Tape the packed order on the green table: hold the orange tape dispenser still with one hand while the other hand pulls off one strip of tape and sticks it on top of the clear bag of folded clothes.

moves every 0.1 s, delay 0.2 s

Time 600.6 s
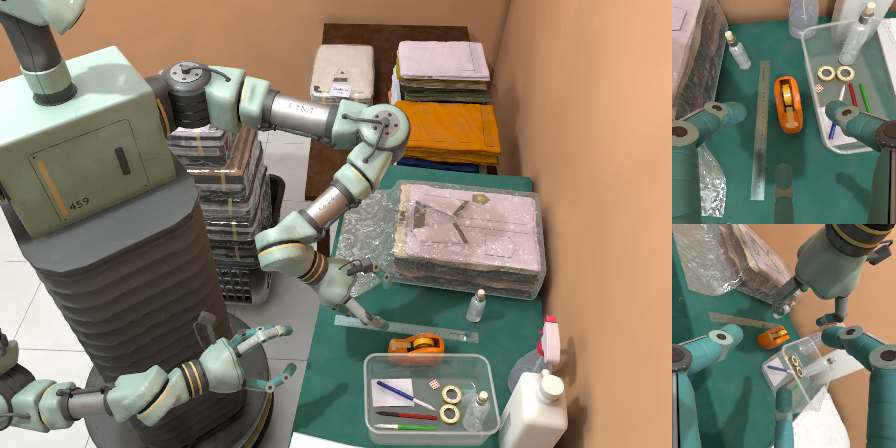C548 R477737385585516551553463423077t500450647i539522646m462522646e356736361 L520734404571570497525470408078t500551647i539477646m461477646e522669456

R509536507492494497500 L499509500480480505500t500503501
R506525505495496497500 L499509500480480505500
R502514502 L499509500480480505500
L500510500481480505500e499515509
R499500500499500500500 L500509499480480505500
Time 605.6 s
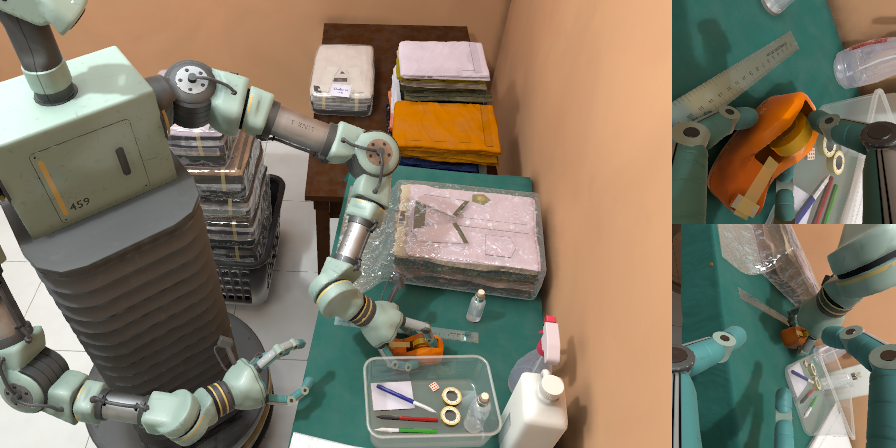C548 R482756389580517557557451434077t500453647i540523647m459523647e365740371 L545765402576564488564423490053t500533645i531483646m470483646e518691466

L473489516500525500500
L470493517499528500500e504485539
L470495517499528500500
L471496516500529500500m516507495
L473497514500528500500
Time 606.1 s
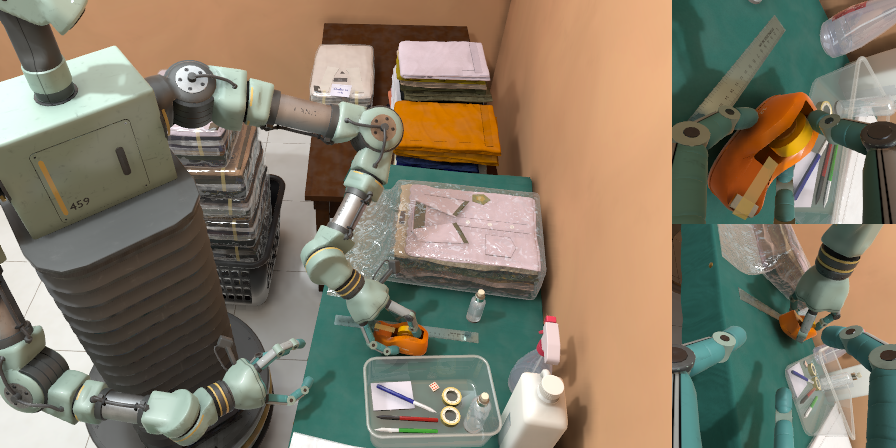C548 R482756389580517557557451435077t500453647i540523647m459523647e365740371 L535761406568564465558423471052t500533645i531483646m470483646e520686479

L475497513500528500500
L477497511500528500500
L480497509500529500500
L482497506500529500500
L484498504500529500500
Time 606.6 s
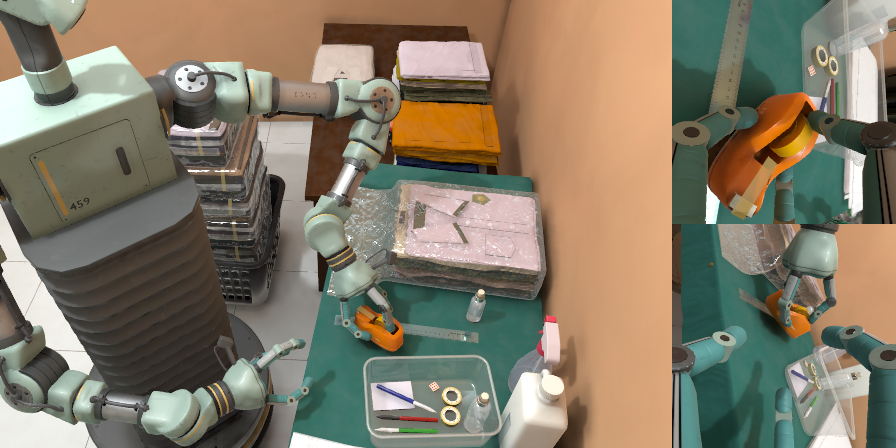C548 R482756389580517557557451435077t500453647i540523647m459523647e365740370 L524760411548565440541424450052t500532645i531483646m470483646e520680495

L485498503500529500500t500492498i483507494
L487498501500529500500
L489498500499529500500
L490499498499529500500
L492499498500527500500
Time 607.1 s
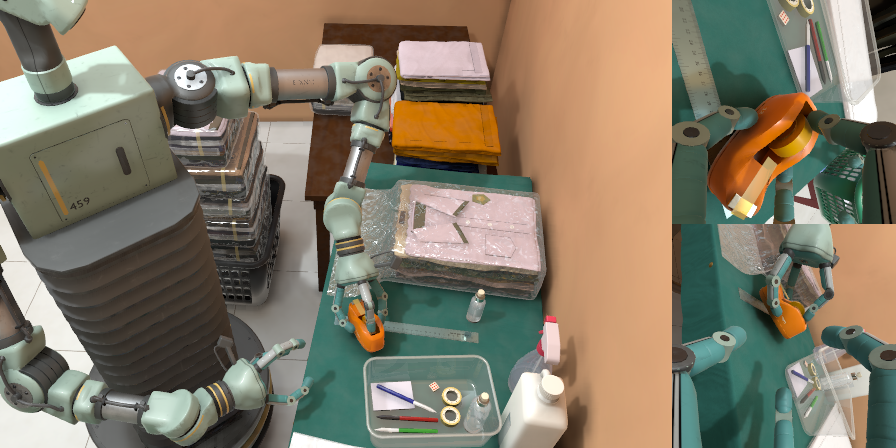C548 R482756389580517557557451435077t500453647i540523647m459523647e366740370 L517760412518564426515423437052t500532645i531482646m470483646e518674505

L492499497501525500500
L493499497501525500500
L493499496501526500500
L493499496500528500500
L493498494500528501500
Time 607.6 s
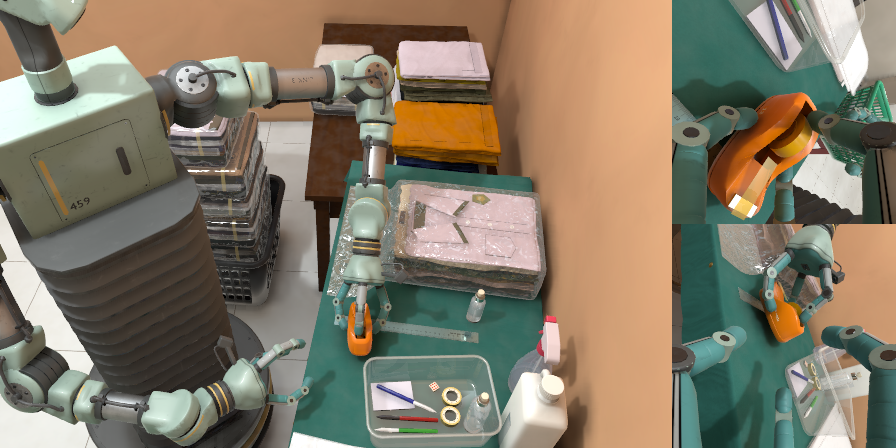C548 R482756389580517557557451434077t500453647i540523647m459523647e366740370 L513761410488564425489424436052t500532645i531482646m470483646e517675507

L493498494499529501500
L493498494500529500500
L492498494500529500500
L492498493500529500500
L492499493500528500500
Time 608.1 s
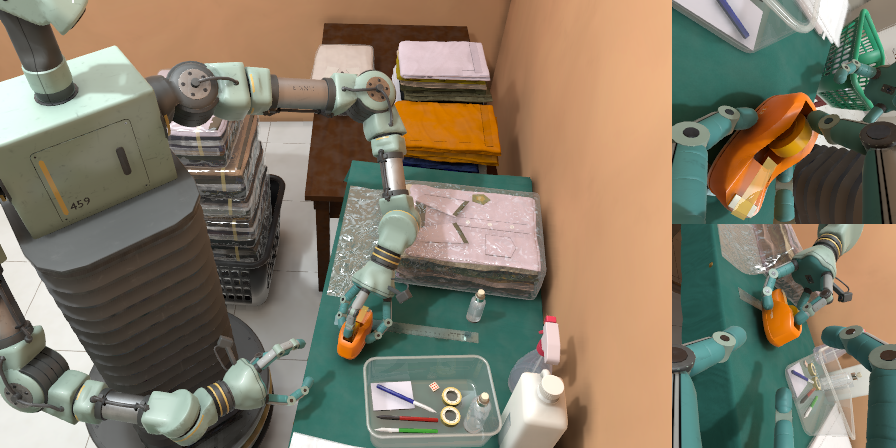C548 R482756389580517557557451434077t500453647i540523647m459523647e365740370 L510761408457564437464423447052t500532645i531482646m470483646e517681502

L492499494500528500500
L493501495500525500500
L494505496500519500500
L496509498501512500500
L497510499i483507494m517507494
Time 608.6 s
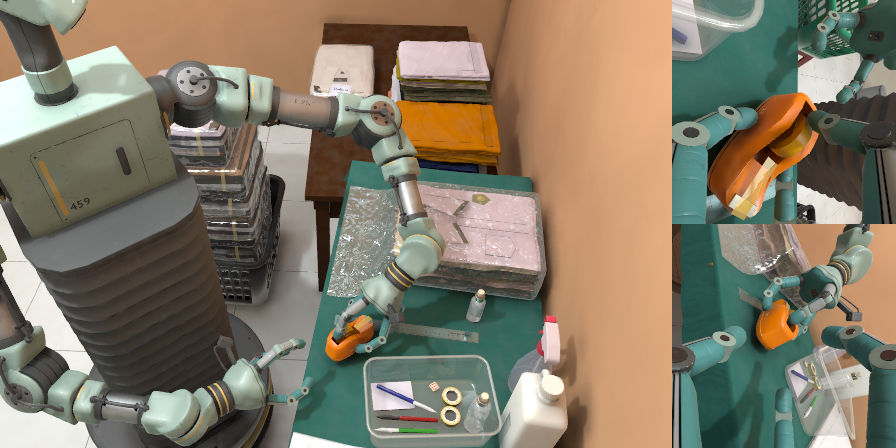C548 R482756389580517557557451434077t500453647i540523647m459523647e365740370 L507762406435564459446423466052t500532645i531482646m470483646e520686486

L498508500
hold
hold
hold
L499499500t500494498i486505496m512505496
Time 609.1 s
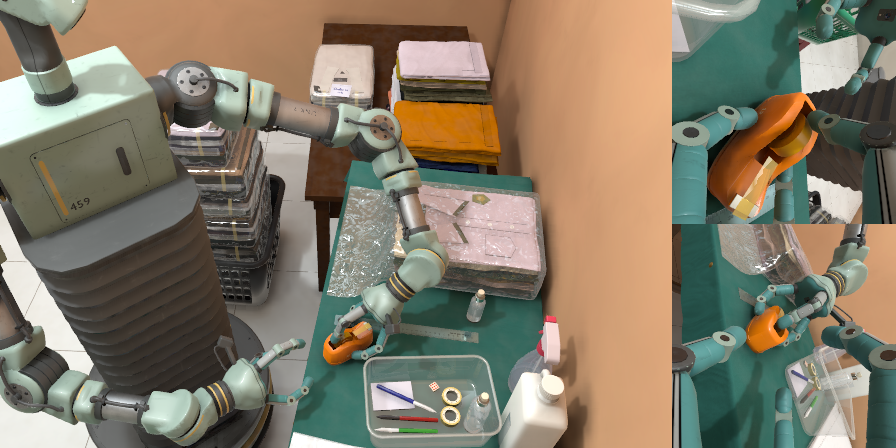C548 R482756389580517557557451435077t500453647i540523647m459523647e365740371 L506766406432564464443423470052t500532646i531482646m470483646e519689480

Lt500498499i495502499m504502499
Lt500501500i501500500m499500500
Lt500502500i502499500m499499500
Lt500503500i503498500m498498500
Lt500504500i503498500m497498500
hold
L498498501t500503500i501499500
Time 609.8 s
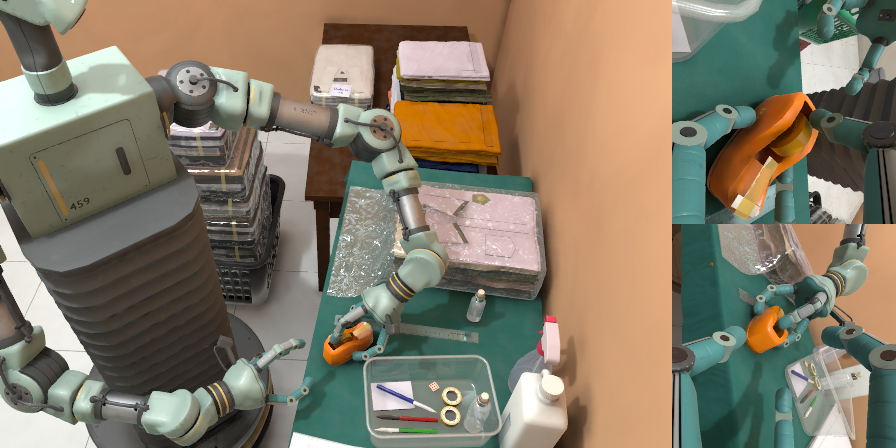C548 R482756389580517557557451435077t500453647i540523647m459523647e365740371 L506766406432564464443423470058t500535646i533481646m468482646e519689480

Lt500503500m499499500
Lt500503501
L499497500
L499491500
L499483500t500496500i497502500m503502500
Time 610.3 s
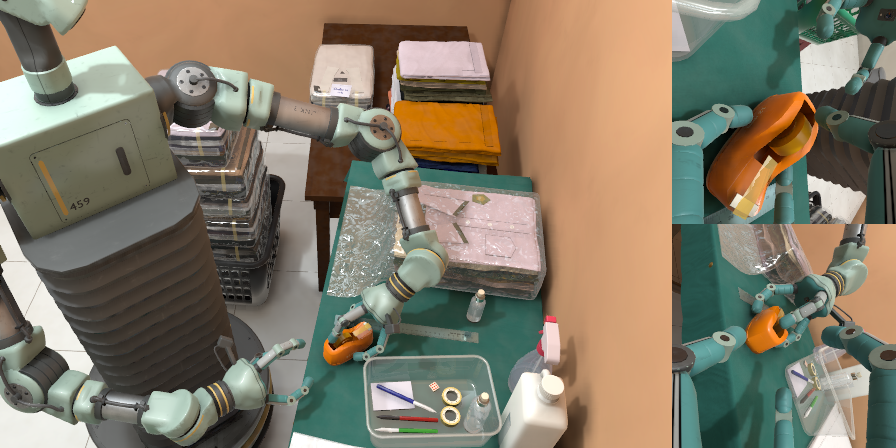C548 R482756389580517557557451435077t500453647i540523647m459523647e365740370 L506766406432564464443423470065t500540646i535480646m465480646e519689480

L499471501503497500500t500488500i490506500m510506500
L499463501508493499500t500488500i490506500
L500463502517484498500t500488500i500499500m506504500
L501469502525476497500t500488500m498498500
L502479503531469496500t500497499i494503498m505502499
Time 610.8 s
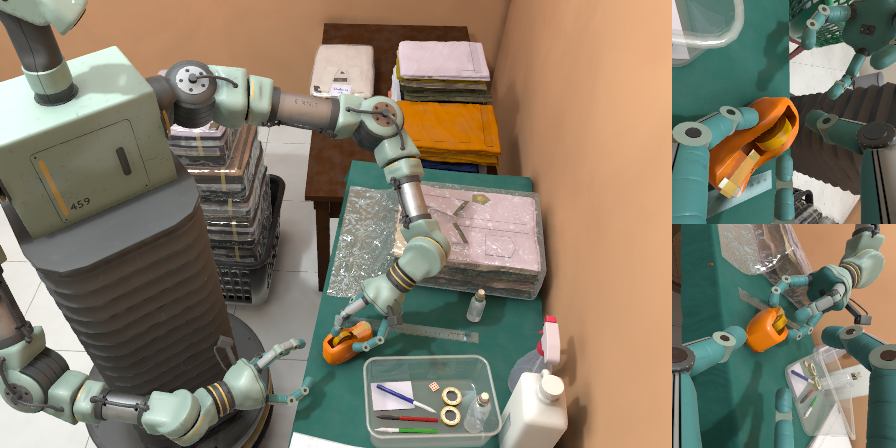C548 R482756389580517557557451435077t500453647i540523647m459523647e365740371 L506757406434567465445426463048t500530647i529484647m472484647e521684483

R499499501t500504500i497498500m504498500 L503484503533466496500t500494497i484510496m513507496
R503503503500501500500t500504499i495497499m505497499 L503488503532465496500t500497500i494504500m507504500
R508508507t500503500i497499500m503499500 L504489503530464495500t500498501i493505501m507504501
R515513513500502500500t500505499i494497499m506497499 L503491503528462494500t500499502i499500502m501501502
R520516516500502500500t500503500i498499500m502499500 L503492502527461493500i497502501m503502501
